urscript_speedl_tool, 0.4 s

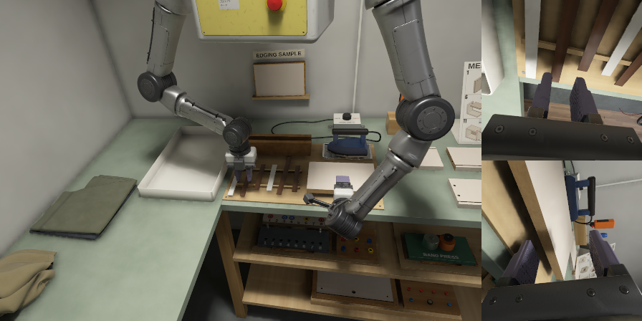R 229 719 790, 21 21 95, 5 -98 21, 70. L -77 705 897, 0 100 0, 98 0 -19, 28. Base. Camera 778, -7 58 81, 99 13 0

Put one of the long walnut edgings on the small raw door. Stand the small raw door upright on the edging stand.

speedl(in_tool([0.001, -0.001, 0.042, -0.02, 0.00, -0.02]), a=5) # right
rq_move(65) # right
speedl(in_tool([0.003, -0.012, 0.054, 0.00, 0.00, 0.06]), a=5) # left
rq_move(180) # left
set_base([0.000, 0.000, 0.000])
